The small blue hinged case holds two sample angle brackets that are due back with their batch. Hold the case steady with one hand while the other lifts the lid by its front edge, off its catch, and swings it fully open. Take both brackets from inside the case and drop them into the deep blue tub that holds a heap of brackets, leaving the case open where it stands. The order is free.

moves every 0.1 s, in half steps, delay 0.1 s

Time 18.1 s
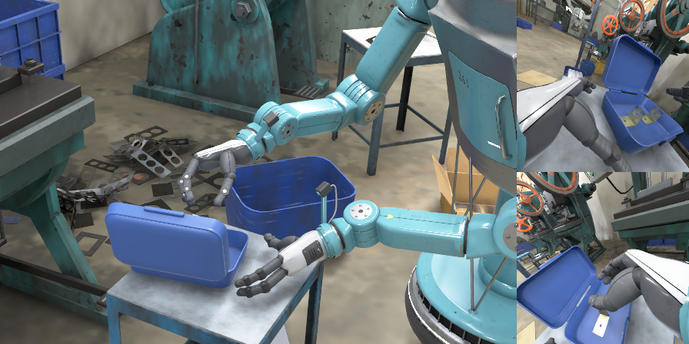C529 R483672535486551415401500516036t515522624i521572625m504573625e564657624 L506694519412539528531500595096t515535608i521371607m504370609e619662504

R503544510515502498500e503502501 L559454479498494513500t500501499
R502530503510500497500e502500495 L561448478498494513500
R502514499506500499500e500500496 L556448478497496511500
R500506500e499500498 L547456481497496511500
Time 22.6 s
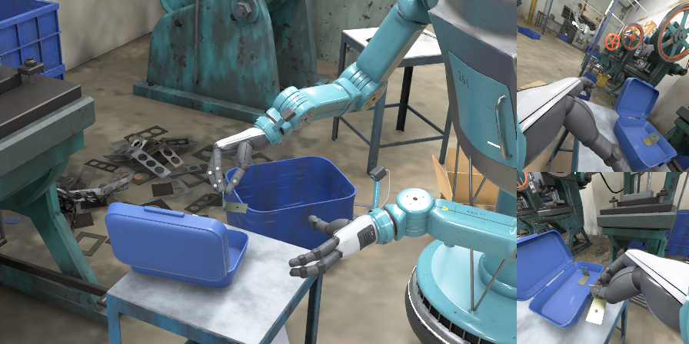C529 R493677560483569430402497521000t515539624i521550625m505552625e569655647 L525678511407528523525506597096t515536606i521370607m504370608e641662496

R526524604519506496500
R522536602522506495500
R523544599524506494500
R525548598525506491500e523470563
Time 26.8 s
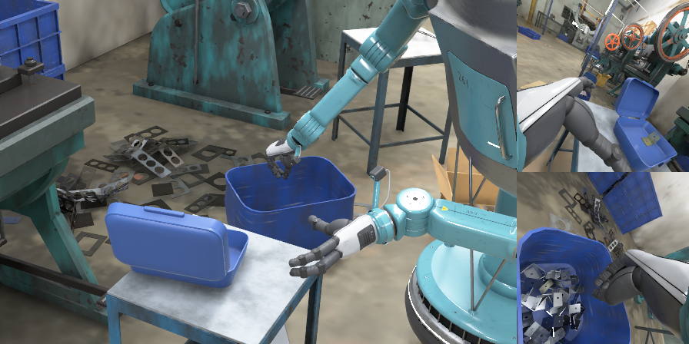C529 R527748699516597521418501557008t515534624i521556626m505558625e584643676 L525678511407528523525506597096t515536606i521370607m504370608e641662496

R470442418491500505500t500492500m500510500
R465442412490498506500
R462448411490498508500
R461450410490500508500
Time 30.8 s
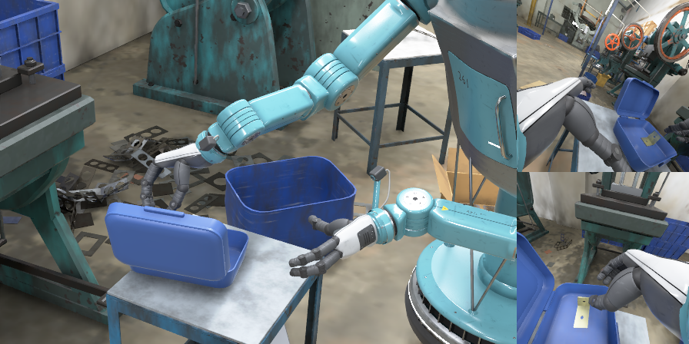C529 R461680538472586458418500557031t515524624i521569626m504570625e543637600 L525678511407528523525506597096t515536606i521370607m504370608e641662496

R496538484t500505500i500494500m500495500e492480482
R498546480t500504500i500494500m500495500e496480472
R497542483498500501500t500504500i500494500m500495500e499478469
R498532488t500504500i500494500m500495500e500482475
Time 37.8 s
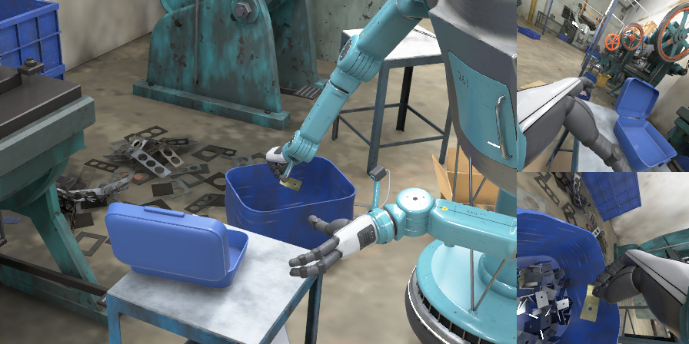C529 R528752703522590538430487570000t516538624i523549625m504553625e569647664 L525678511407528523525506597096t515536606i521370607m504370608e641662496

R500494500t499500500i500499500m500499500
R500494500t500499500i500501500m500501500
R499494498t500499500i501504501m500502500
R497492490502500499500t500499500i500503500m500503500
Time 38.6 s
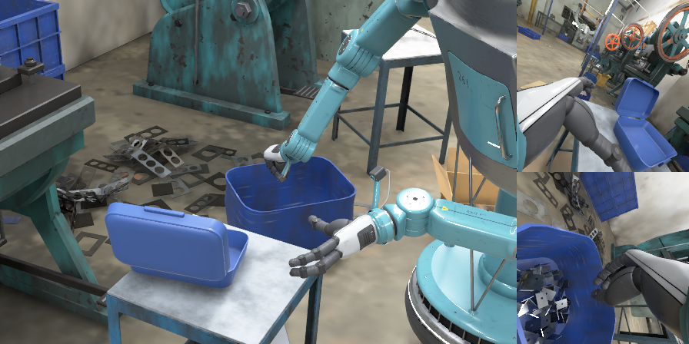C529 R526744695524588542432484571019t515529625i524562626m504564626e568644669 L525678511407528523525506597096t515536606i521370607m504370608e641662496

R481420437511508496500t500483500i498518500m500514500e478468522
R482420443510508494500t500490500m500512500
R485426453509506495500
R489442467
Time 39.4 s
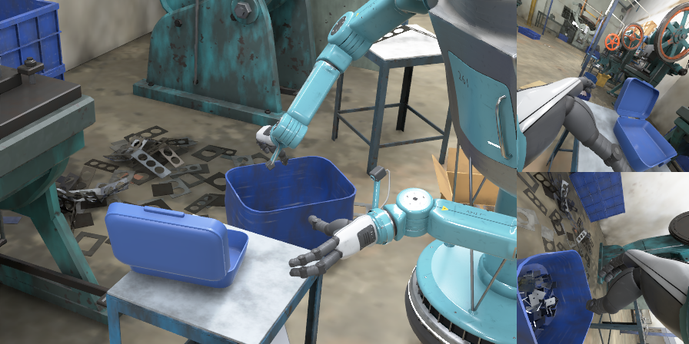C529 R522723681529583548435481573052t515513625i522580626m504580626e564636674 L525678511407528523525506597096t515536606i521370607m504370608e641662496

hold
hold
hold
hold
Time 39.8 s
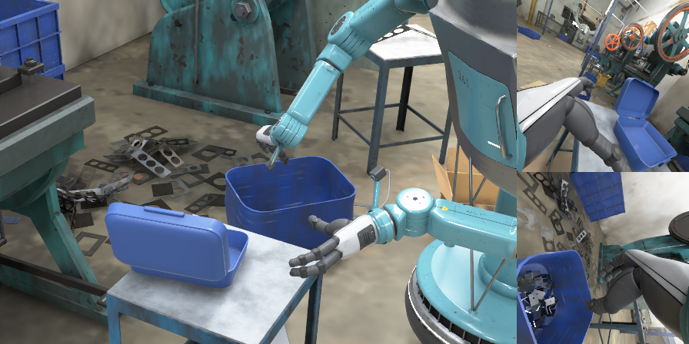C529 R522723681529583548435481573052t515513625i522580626m504580626e564636674 L525678511407528523525506597096t515536606i521370607m504370608e641662496

hold
hold
hold
hold
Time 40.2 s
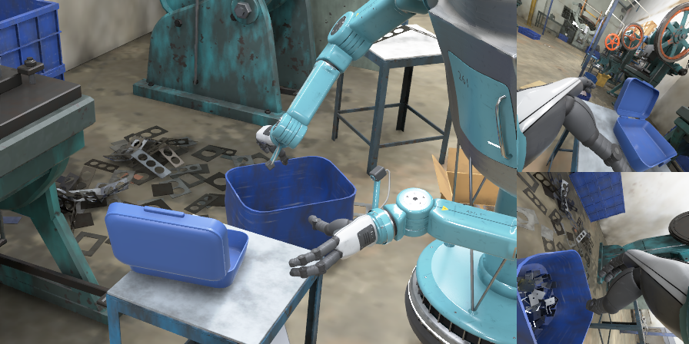C529 R521723681529583548435481573052t515513625i522580626m504580626e564636674 L525678511407528523525506597096t515536606i521370607m504370608e641662496

done
